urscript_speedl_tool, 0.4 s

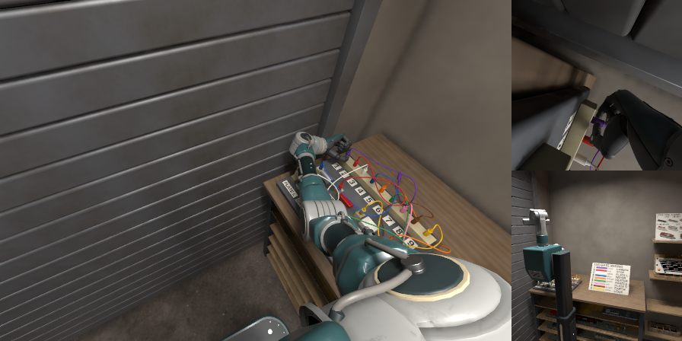R 362 627 558, 86 34 -39, 40 3 92, 0, tips 16 36 105, 19 57 107, 7 46 63, -10 43 56, -22 42 51. Base. Head -25 52. Camera 1542, 0 79 62, 100 0 0

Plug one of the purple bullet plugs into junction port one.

speedl(in_tool([-0.015, 0.006, -0.005, -0.01, 0.00, 0.02]), a=5)
rq_move(250)
set_thumb([-0.013, -0.041, 0.018])
set_index([-0.007, 0.042, 0.026])
set_middle([0.000, 0.000, 0.000])
set_ring([0.000, 0.000, 0.000])
set_little([0.000, 0.000, 0.000])
set_base([0.000, 0.000, 0.000])
set_head([0.00, 0.00])
